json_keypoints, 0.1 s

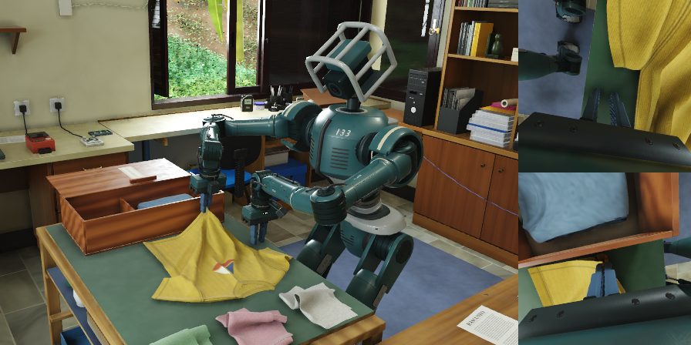R 444 -221 100, 2 -17 -99, -100 0 -2, 3. L 340 -64 25, 0 -9 -100, 100 -1 0, 19. Base. Camera 1235 1148 764, -56 -76 -32, -81 58 3
{"right": {"points": [442.2, -201.2, 218.0, 455.9, -221.2, 99.9, 433.0, -221.1, 99.4]}, "left": {"points": [340.8, -53.3, 144.3, 360.0, -64.4, 24.8, 320.9, -63.9, 24.8]}, "base": [0.0, 0.0, 0.000]}

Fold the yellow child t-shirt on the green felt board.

{"right": {"points": [442.6, -198.3, 239.0, 456.1, -216.6, 120.7, 436.1, -216.5, 120.1]}, "left": {"points": [341.3, -52.1, 135.2, 360.9, -64.4, 15.8, 321.9, -63.9, 15.7]}, "base": [-0.2, 0.0, 0.000]}
